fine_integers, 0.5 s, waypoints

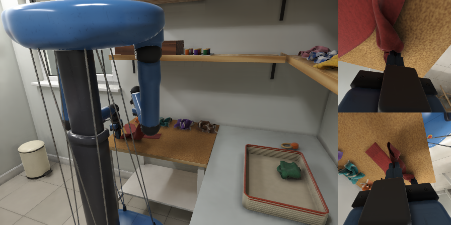R 363 -13 927, 13 -4 -99, -94 31 -14, 4. L 360 184 796, 12 0 -99, -99 -2 -12, 5. Base. Camera -753 -609 1460, 88 32 -35, 34 -94 -2
36251,-1321,92706,-17904,24806,-1703,424,35983,18426,79568,-21758,21394,-1303,506,0,0,0

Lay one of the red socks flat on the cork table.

36274,-1152,92750,-17986,24731,-1727,623,36534,19040,82153,-21081,22096,-1350,669,-4,-25,2
